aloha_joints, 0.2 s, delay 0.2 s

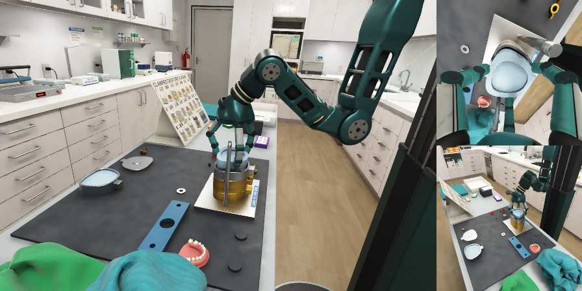R joints -27 1 127 -19 -92 -158, 388 113 1022, 0 -2 -100, -100 5 0, 80, tips 0 -46 152, 44 25 152, -42 24 152. Torso joints 826. Base. Camera 253 690 1287, 27 -89 -38, -95 -31 5
[-0.466, 0.011, 2.223, -0.333, -1.609, -2.753, 0.54, 0.000, -0.046, 0.152, 0.044, 0.025, 0.152, -0.042, 0.024, 0.152, 0.826, 0.000, 0.000, 0.000]

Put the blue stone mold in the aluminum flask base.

[-0.469, -0.004, 2.202, -0.334, -1.575, -2.739, 0.44, 0.000, -0.013, 0.141, -0.002, 0.002, 0.133, 0.003, 0.004, 0.133, 0.826, 0.000, 0.000, 0.000]
